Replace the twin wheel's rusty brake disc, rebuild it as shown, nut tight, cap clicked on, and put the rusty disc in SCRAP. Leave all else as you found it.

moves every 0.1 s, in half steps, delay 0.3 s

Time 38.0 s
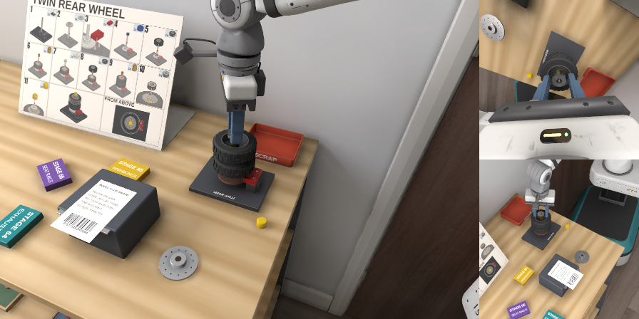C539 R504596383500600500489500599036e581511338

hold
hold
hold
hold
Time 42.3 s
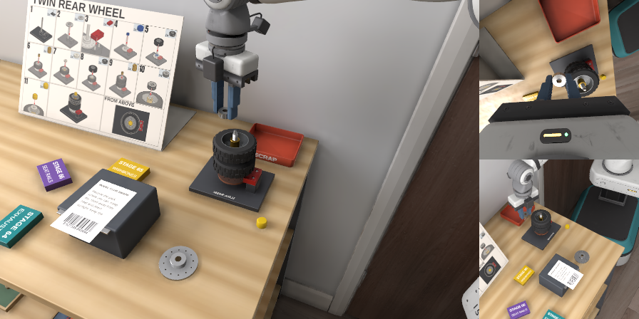C539 R498595399500600499574499433026e574521348

R488566534501534502500
R491566527501534502500
R494566520500530500500
R497562514500526500500
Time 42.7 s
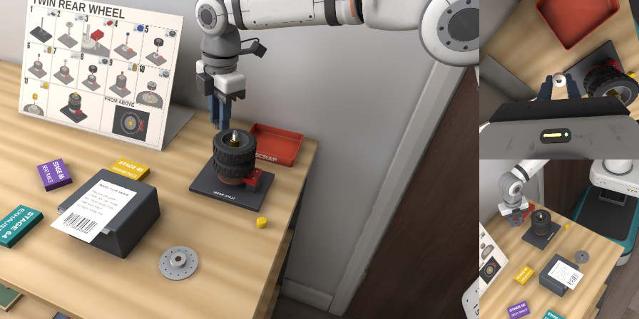C539 R495609409500600499555499417026e569531355

R497546507500518500500
R498530501
R500514500
R502504499
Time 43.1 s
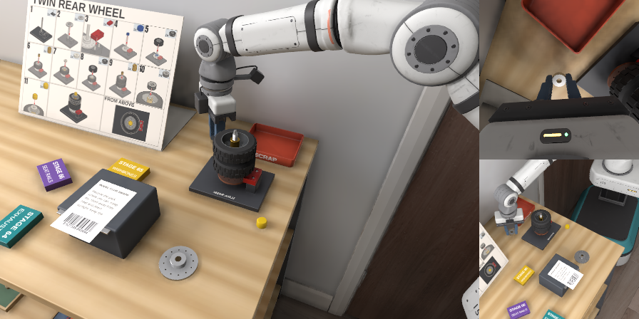C539 R494623413500600499534499406026e566540360

hold
hold
R500502500500500500512
hold
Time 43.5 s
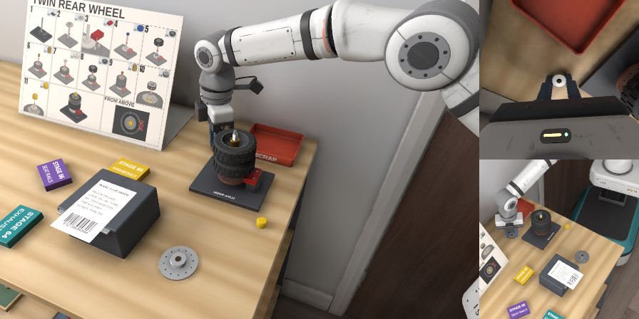C539 R494627414500600500531500405026e565541360

hold
hold
hold
hold
R497472495500508500540
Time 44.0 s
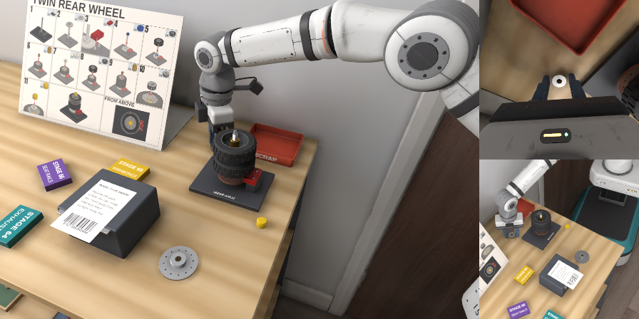C539 R494627414500600499531500405038e565541360

R494446487500516500540
R490434473500524500540
R487436465500532500540
R488434458500536500537
R490436454500536500500
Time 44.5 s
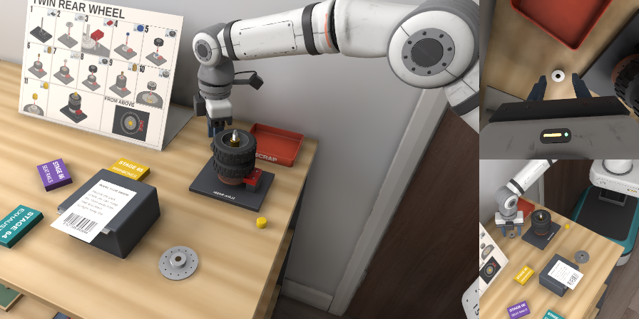C539 R493622412500600500526500403056e565539359

R497440450500536500500
R503442448499534498500
R513442446500534500500
R522450446500536500500
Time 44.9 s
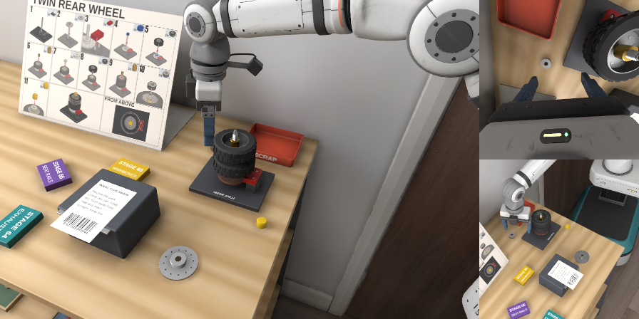C539 R490608404499600500500500400092e567532353

R537458446498536501500
R547470451497534499500
R551482461499530498500
R544494472500524500500
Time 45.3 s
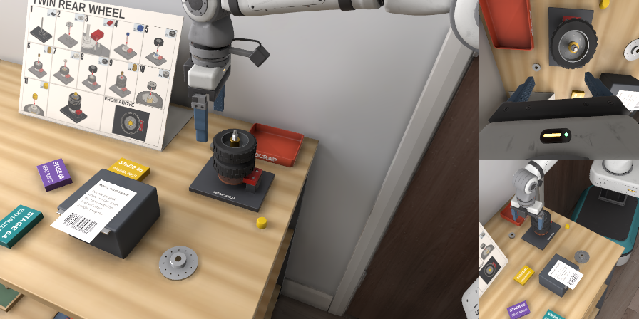C539 R493596392500600501473501404102e572522345

R527502487500514500500
hold
R502500499
hold
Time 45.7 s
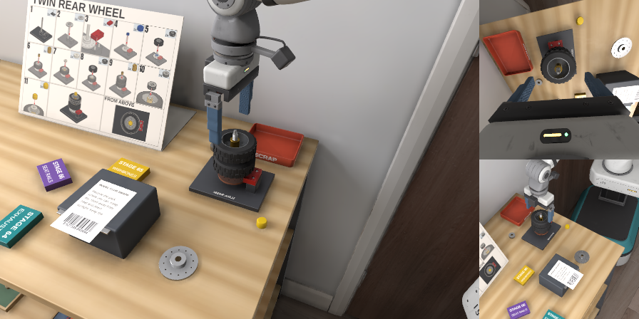C539 R503591383500600500452500412102e582511338

R500504500
R498526501
R500550500
R500568500
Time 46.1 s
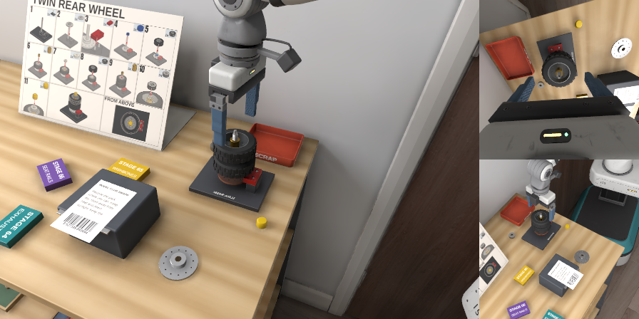C539 R504592383500600500450500413102e583510338

R500576500
R500566500
R500546500
R500522500
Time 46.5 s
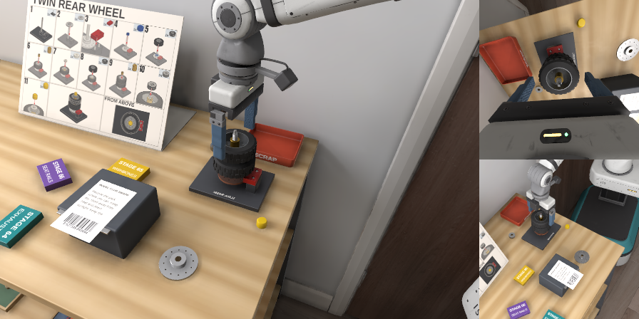C539 R504601383500600500450500413102e580512339

R500506500
hold
R500498500500500500460
R500500500500500500460
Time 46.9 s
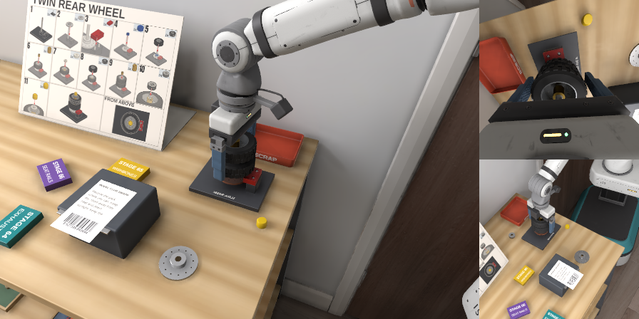C539 R504612383500600500450500413102e578515341

R500500500500500500460
R500498500500500500460
R500498500500500500460
R500500500500500500490
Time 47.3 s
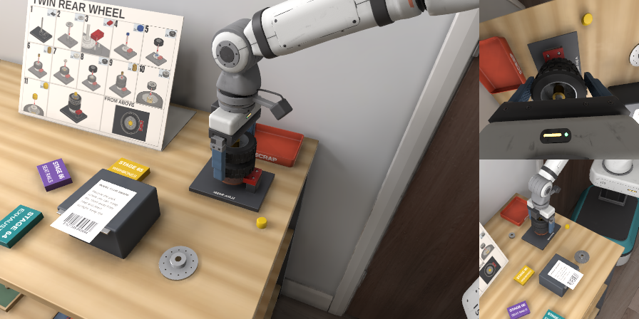C539 R504612383500600500450500413095e578515340

R500500500500500500490
R500500500500500500490
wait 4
R500468500
R500434500
R502404499
